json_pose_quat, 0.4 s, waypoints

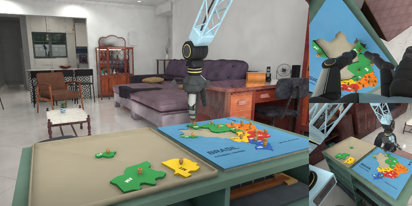R 769 -293 74, 5 -7 -100, 47 -88 9, 21, tips 0 -23 176, 30 124 157, 0 21 178, -30 124 158. Base. Camera 102 550 326, 73 -66 -19, -67 -74 -1
{"arm": {"position": [0.769, -0.293, 0.074], "rotation": [0.041, 0.969, 0.243, 0.017], "gripper": 0.021, "thumb": [0.000, -0.023, 0.176], "index": [0.030, 0.124, 0.157], "middle": [0.000, 0.021, 0.178], "ring": [-0.030, 0.124, 0.158]}, "base": [0.000, 0.000, 0.000]}

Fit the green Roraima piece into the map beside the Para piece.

{"arm": {"position": [0.765, -0.289, 0.076], "rotation": [0.079, 0.988, 0.129, 0.038], "index": [0.030, 0.125, 0.157], "middle": [0.000, 0.022, 0.178], "ring": [-0.030, 0.125, 0.157]}}
